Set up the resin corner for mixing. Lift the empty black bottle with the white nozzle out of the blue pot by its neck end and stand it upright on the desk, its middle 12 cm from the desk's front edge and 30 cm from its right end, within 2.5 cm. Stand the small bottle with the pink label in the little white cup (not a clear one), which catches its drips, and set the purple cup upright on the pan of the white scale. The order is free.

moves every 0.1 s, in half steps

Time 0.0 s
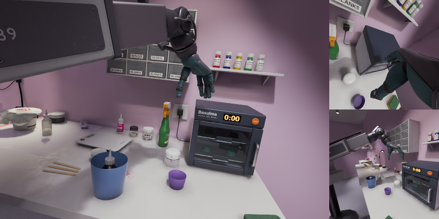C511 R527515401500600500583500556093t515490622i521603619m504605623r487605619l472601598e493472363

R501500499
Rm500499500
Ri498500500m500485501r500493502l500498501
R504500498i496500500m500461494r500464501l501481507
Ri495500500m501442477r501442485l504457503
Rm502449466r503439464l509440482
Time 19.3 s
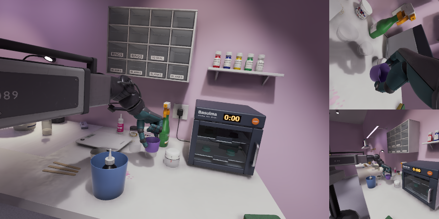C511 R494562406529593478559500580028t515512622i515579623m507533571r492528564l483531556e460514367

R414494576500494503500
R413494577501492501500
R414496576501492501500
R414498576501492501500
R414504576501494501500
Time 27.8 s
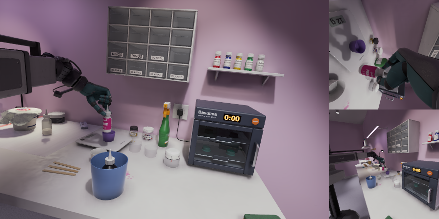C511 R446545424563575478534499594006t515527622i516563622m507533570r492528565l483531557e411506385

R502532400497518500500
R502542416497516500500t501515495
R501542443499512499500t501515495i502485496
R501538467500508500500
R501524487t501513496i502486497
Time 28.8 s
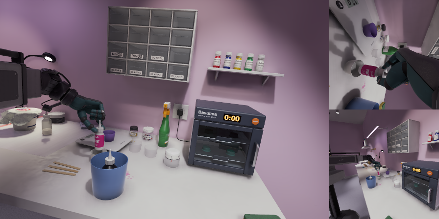C511 R445556407560575471544500590006t515527622i516564622m507533572r492529565l483531557e409515371

R497530500
R496544499499500501500
R499548499
R501542499t500510497i500492498r500501499
R503530500500500500500t500512497i501491498m500500499r500501498l500500501
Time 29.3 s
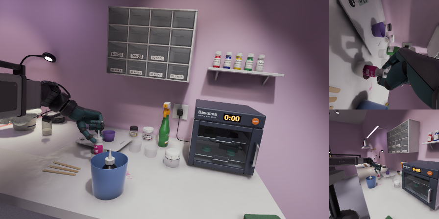C511 R444567407560575471544500590006t515528622i515564622m507533573r492529566l483531558e408523371

R503516500t500509497i501492498m500500498r500500497l500501500
Rt501507498i501493499m500500499r500500498
Rl501500501
Rt501508498i501490498
Rt501507498i501491498m500500501
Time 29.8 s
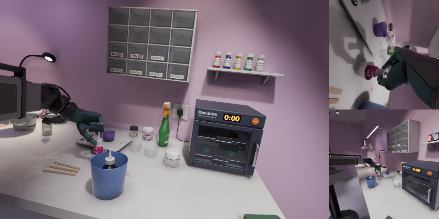C511 R444568408560574471544500590006t515528622i515565623m507533572r492529565l483531558e408525371

Rt501504499i501495499
R503502500500502500500t500501500i500499500m500500499r500500499l500501500
R503502500500504500500t500499500i500501500m500500499r500500499
Rr500500499
R501500499500502500500i500501500r499500500
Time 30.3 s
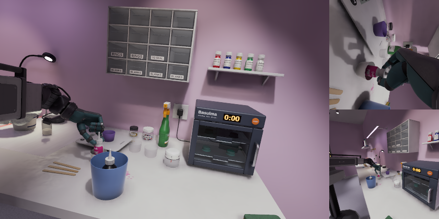C511 R444568408559574469545500589008t514526622i515567623m507533572r492529565l482531558e408525372

Rt501499500i500501500r499500500
Rt501496500i500505500r499500500
Rt501492500i500509500m500500506r500500505l500499504
Rt500492500i500509500m500501505r500501507l500500509
R503492500t500495500m499500508l500500506
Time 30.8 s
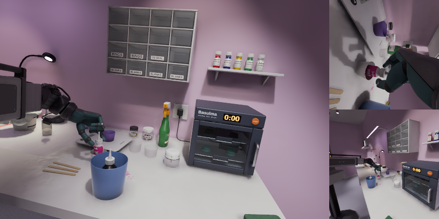C511 R444568407559574469546500589019t515520622i515575623m507533576r492529569l482531562e408525372

R501472499501502501500m499500507r499502505
R503452494501508501500m499501506r499501503l500501502
R508438483500520500500t500499500i500501500m500501503r500501503l500501502
R518432473499530499500m500501503r500501502l500501502
R530430460499536499500m500501503r500500502l500501502
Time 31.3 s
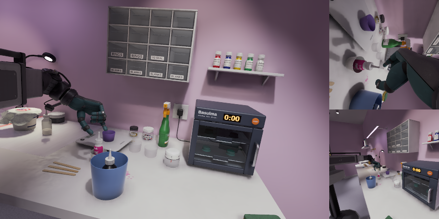C511 R446554403554575461559500581023t515517622i515578623m506534584r491532576l482532567e408515373

R541434448500540500500r500500502l500500504
R549446436500542500500m500502501r500500502
R556460429499542499500m500502501
R559476424499542499500
R559494424497542500500
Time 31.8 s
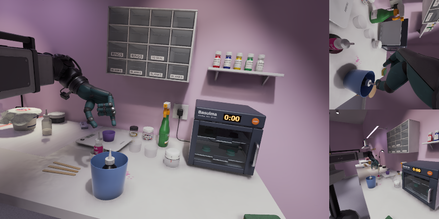C511 R458544385536575445584500554025t515517622i515578623m506536586r491532578l482532570e418505371

R555514428497540500500
R548530438499536499500
R534538452499526499500
R520536470499514499500
R511520486
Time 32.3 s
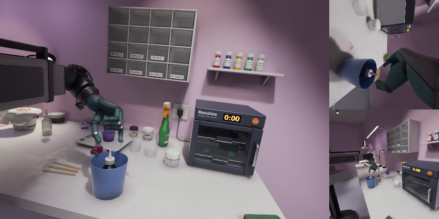C511 R466551372522574437594500534025t515517622i515578623m506536586r491532578l482532570e428511367

R506508497500502500500
hold
R503500500
R503504497
R504520493
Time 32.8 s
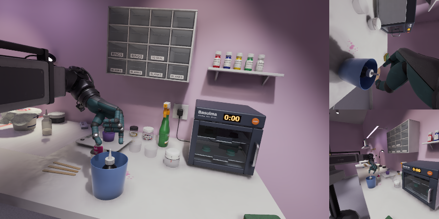C511 R466552372522574437594500533025t515517622i515578623m506536586r491532578l482532570e429512367

R505538489t500502500i500497500
R507548484t500505500i500494500
R507548484t500508500i500491500
R507540487t500511500i500490499
R505526491t500510500i500495500
